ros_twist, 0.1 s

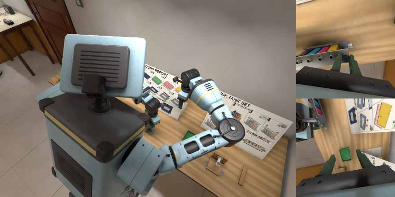R 491 -194 291, 0 0 -100, 100 1 0, 65. L 352 -65 105, -1 0 -100, -39 -92 1, 22. Base. Camera -100 -359 1037, 52 37 -77, 58 -82 -1

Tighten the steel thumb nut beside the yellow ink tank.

right_twist: {linear: {x: 0.000, y: 0.000, z: 0.000}, angular: {x: 0.00, y: 0.00, z: 0.00}}
right_gripper: {position: 0.065}
left_twist: {linear: {x: 0.000, y: 0.000, z: 0.000}, angular: {x: 0.01, y: -0.01, z: -0.03}}
left_gripper: {position: 0.036}
cmd_vel: {linear: {x: 0.000, y: 0.000}, angular: {z: 0.00}}
